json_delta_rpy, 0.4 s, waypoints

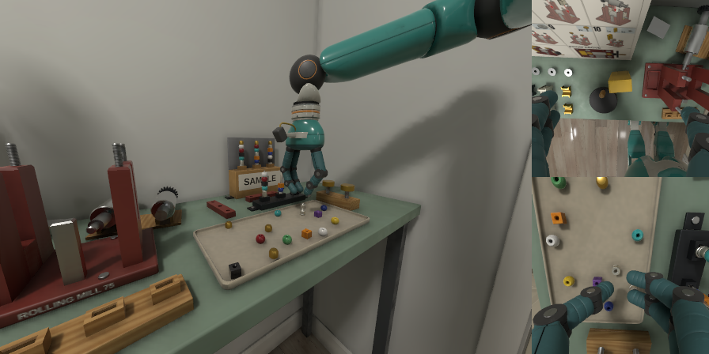R 447 -342 846, 1 0 -100, 100 10 1, 13, tips 0 -16 145, 12 15 146, -12 15 147. L 509 225 1079, 0 0 -100, 0 -100 0, 126, tips 0 75 145, 12 -74 147, -12 -74 147. Base. Head -34 10. Camera 170 -52 944, 81 -55 -18, -56 -83 0

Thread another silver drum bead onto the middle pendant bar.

{"right": {"position": {"x": -8.5, "y": 1.6, "z": -47.4}, "rotation": {"roll": 0.1, "pitch": 0.2, "yaw": -4.7}, "thumb": {"thumb_x": 0.0, "thumb_y": 0.4, "thumb_z": 0.8}, "index": {"index_x": 0.0, "index_y": -0.6, "index_z": 0.0}, "middle": {"middle_x": 0.0, "middle_y": 0.1, "middle_z": 0.0}}, "left": {"position": {"x": 0.1, "y": 0.0, "z": 0.0}}}
